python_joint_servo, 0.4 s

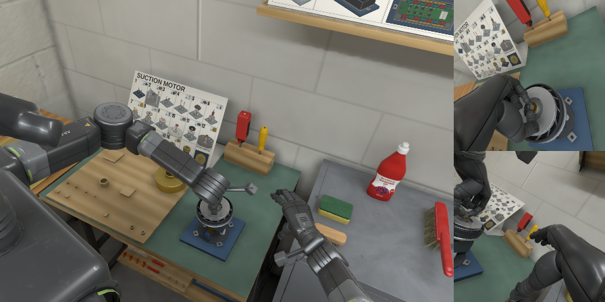R joints 94 55 -125 88 -137 -29 -134, 554 -190 152, 34 55 -76, 50 58 64, 96, tips 15 -12 123, 21 106 124, 4 106 125, -13 107 122, -28 104 102. L joints 87 4 -99 90 56 -103 126, 474 -18 130, 0 0 -100, -77 -64 0, 5, tips 18 -32 106, 18 -61 108, 7 -43 74, -10 -40 66, -21 -40 60. Torso joints 320. Base. Camera -24 -387 868, 63 43 -64, 61 -79 7
right.servo_j([1.640, 0.958, -2.187, 1.539, -2.390, -0.498, -2.347])
right.gripper.move(0.096)
right.move_thumb(0.015, -0.012, 0.123)
right.move_index(0.021, 0.106, 0.124)
right.move_middle(0.004, 0.106, 0.125)
right.move_ring(-0.013, 0.107, 0.122)
right.move_little(-0.028, 0.104, 0.102)
left.servo_j([1.527, 0.068, -1.726, 1.567, 0.980, -1.796, 2.191])
left.gripper.move(0.005)
left.move_thumb(0.018, -0.032, 0.106)
left.move_index(0.018, -0.061, 0.108)
left.move_middle(0.007, -0.043, 0.074)
left.move_ring(-0.010, -0.040, 0.066)
left.move_little(-0.021, -0.040, 0.060)
torso.move(0.320)
base.move(0.000, 0.000, 0.000)

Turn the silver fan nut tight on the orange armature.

right.servo_j([1.653, 0.962, -2.191, 1.547, -2.393, -0.493, -2.340])
left.servo_j([1.579, 0.186, -1.776, 1.725, 0.901, -1.566, 1.909])
left.gripper.move(0.003)
left.move_thumb(0.018, -0.031, 0.105)
left.move_index(0.018, -0.058, 0.107)
left.move_ring(-0.010, -0.040, 0.065)
left.move_little(-0.022, -0.040, 0.059)
torso.move(0.317)
